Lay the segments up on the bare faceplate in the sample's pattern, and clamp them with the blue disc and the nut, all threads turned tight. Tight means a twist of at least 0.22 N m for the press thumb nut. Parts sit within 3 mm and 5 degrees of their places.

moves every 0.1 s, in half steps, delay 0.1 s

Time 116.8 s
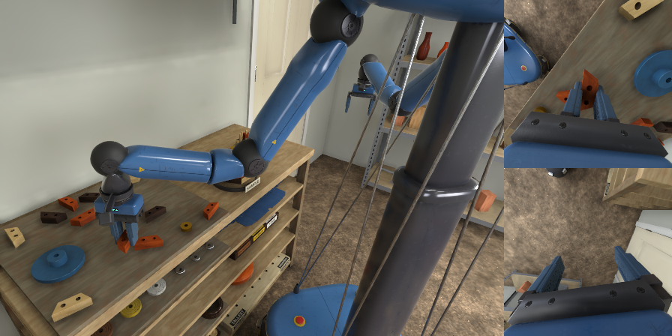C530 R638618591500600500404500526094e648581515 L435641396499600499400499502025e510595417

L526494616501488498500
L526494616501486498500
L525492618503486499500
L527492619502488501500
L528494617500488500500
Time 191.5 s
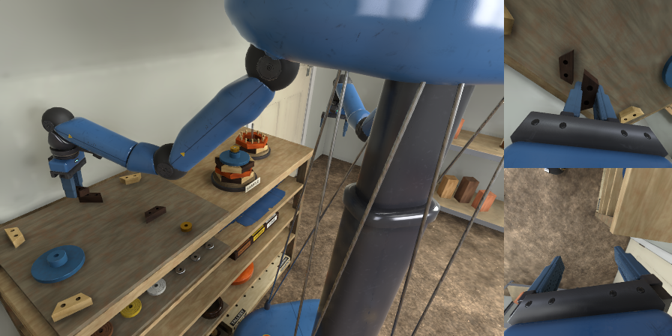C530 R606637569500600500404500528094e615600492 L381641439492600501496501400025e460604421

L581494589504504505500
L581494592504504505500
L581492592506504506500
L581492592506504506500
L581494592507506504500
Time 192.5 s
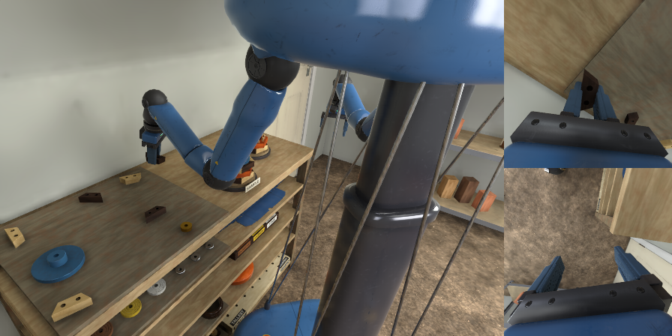C530 R606637569500600500404500528094e615600492 L429636492485598513487511401025e488616434

L582492590506506497500
L581492589508506498500
L581490589505504496500
L582490590501504494500
L583492588499504493500
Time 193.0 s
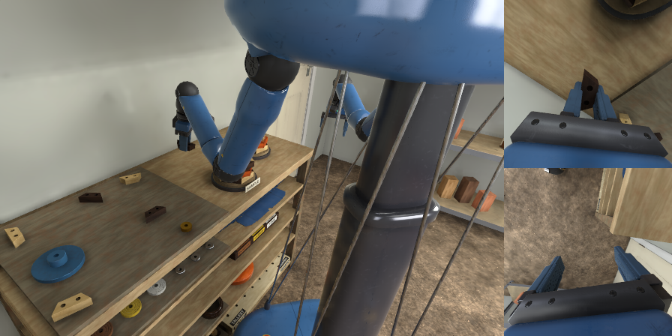C530 R606637569500600500404500528094e615600492 L450634514489598517484515402025e494614445

L582492587499504493500
L582492587497506494500
L583492586495504493500
L584492587494504494500
L584492587496504495500
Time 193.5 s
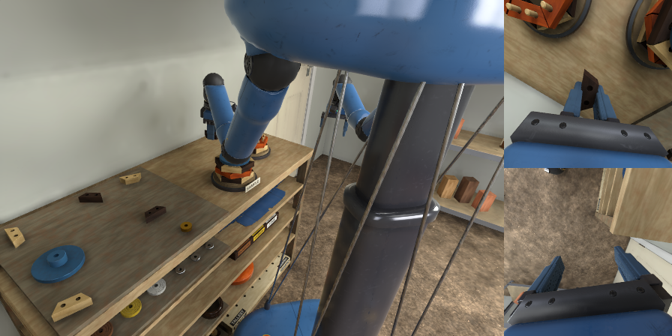C530 R605637569500600500404500528094e615600492 L473632539495599512481511403025e499606462

L582494587496504495500
L577496587495504497500
L566496586495504497500
L555498586495504497500
L561498576495504497500
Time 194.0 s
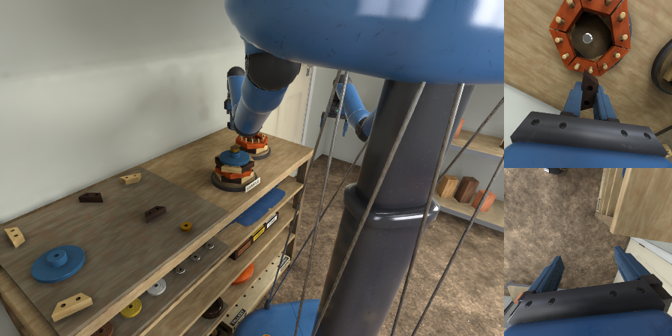C530 R606637569500600500404500528094e615600492 L496632565499600505477505403025e506588481

L579498563494504499500
L585500537494504499500
L578504505494504499500
L552506490
L520502493
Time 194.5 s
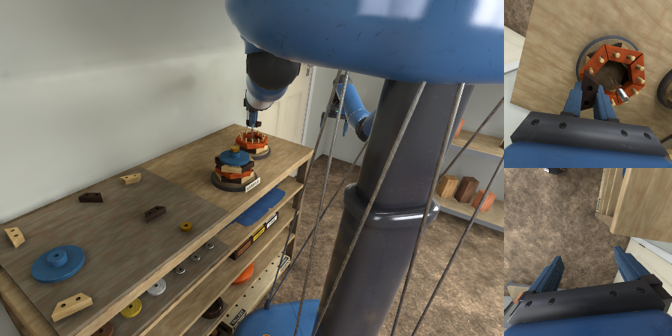C530 R606637569500600500404500528094e615600492 L515633570499600500474500403025e515575490

hold
hold
hold
hold
hold
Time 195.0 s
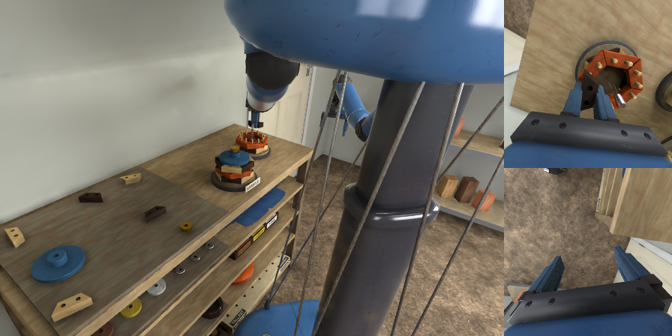C530 R605637569500600500404500528094e615600492 L514633570500600500474500403025e515576490

hold
hold
L501506498498500499500
L504512497
L503512499
L501512498
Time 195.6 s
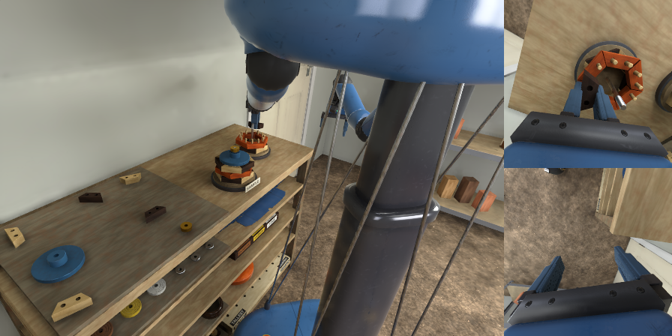C530 R605637569500600500404500528094e615600492 L515635570500600500474500403025e515575490

L500514500
L500518500
L500522500501500498500
L500526500
L500518500
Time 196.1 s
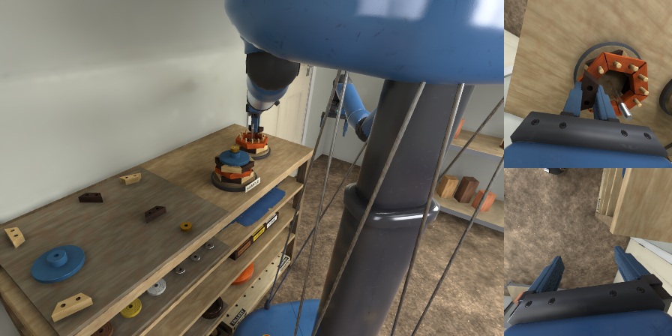C530 R606637569500600500404500528094e615600492 L515640570501600500474500403025e515575490

hold
hold
L500500500500500500517
hold
hold
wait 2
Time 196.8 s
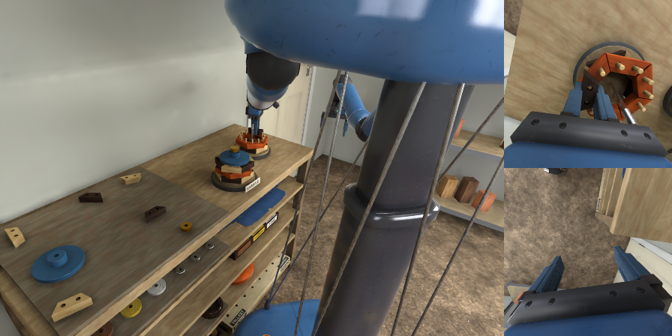C530 R606637569500600500404500528094e615600492 L515642570501600500474500403042e515574490

hold
L500494500
L498474499
L488454500500498500500
L448462503500492500500
